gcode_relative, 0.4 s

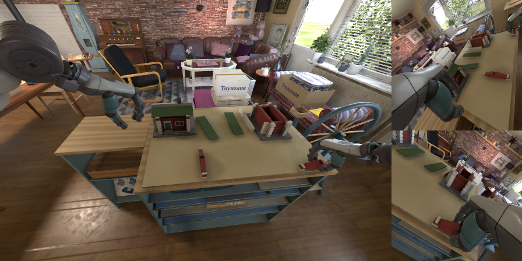R 498 -584 910, 0 0 -100, 100 0 0, 31, tips 21 32 153, 30 84 155, 5 84 155. L 601 175 1133, 0 0 -100, -76 65 0, 31, tips 21 -32 153, 30 -83 155, 6 -83 155. Base. Head -6 42. Camera 213 -9 1416, 74 -8 -67, -11 -99 0

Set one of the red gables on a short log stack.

T1 G91 G1 X0.9 Y-0.2 Z-0.2 A0.0 B0.0 C0.0 S20.1
T1 M100 (thumb) -0.1 6.8 0.0
T1 M100 (index) 0.0 -6.0 0.0
T1 M100 (middle) 0.0 -6.0 0.0
T2 G91 G1 X0.0 Y0.0 Z0.0 A0.0 B0.0 C0.0 S30.7
